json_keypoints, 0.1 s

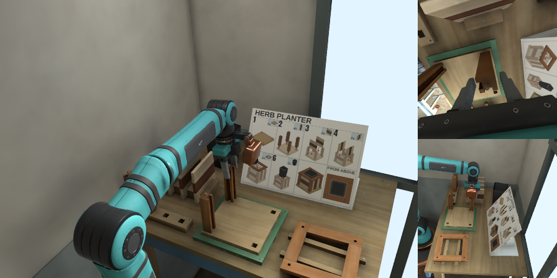R 495 129 165, 3 -9 -100, 96 27 0, 48. Camera -233 -598 958, 56 63 -54, 71 -70 -8
{"arm": {"points": [491.9, 140.6, 284.2, 462.7, 120.1, 164.7, 528.3, 138.8, 164.9]}}

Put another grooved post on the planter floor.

{"arm": {"points": [491.9, 140.7, 293.1, 462.7, 120.1, 173.6, 528.4, 138.8, 173.8]}}
